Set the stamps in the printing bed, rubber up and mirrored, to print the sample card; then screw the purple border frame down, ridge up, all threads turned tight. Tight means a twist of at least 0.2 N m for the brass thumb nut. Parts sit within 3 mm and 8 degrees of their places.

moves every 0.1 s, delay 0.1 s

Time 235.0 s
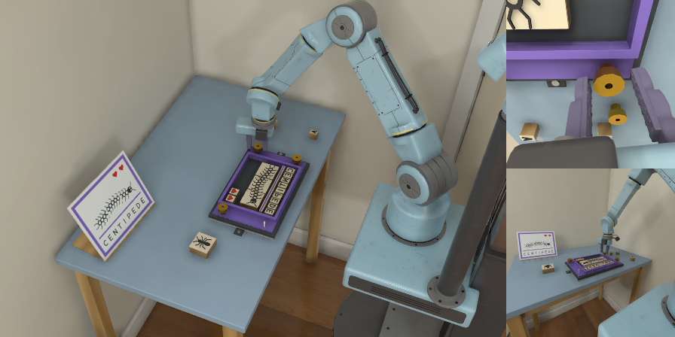C546 R502825583499600500400499509035e554712571

R498500503500473500500
R498500502500489500465
R498500500
hold
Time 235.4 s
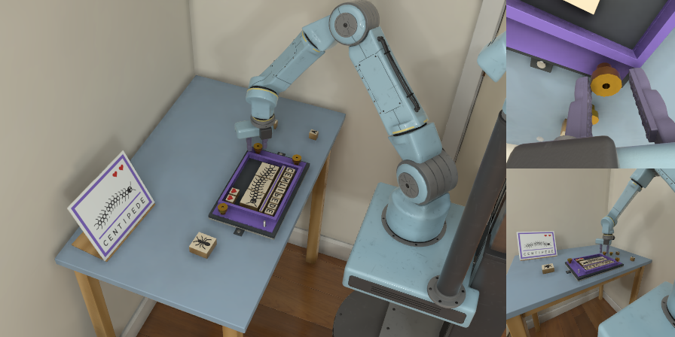C546 R501825584499600500403500476029e556714575

hold
R499500499500502500500
R499501497500519500500
R499501495500540500500
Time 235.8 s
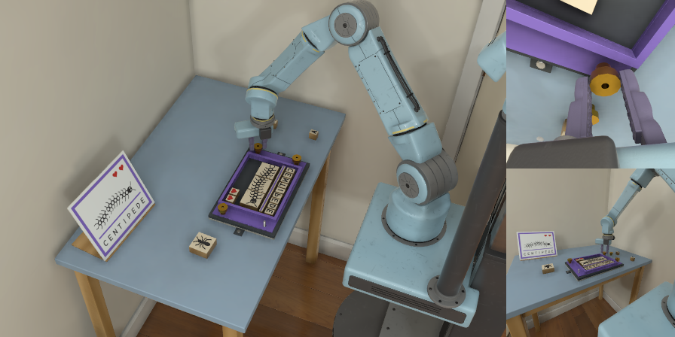C546 R501825584499600500402500481025e556714575

R499501494500554500500
R497501494500558501500
R496501494500559500500
R495501495500558500500
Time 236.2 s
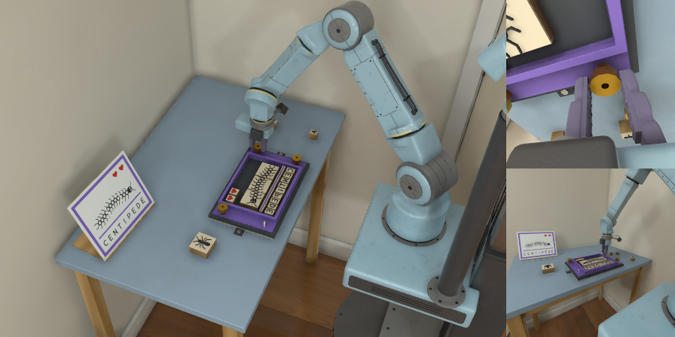C546 R501826581499600500417499555025e551711568

R494501496500559500500
R493501498500559500500
R493501499500559500500
R493501501500559500500
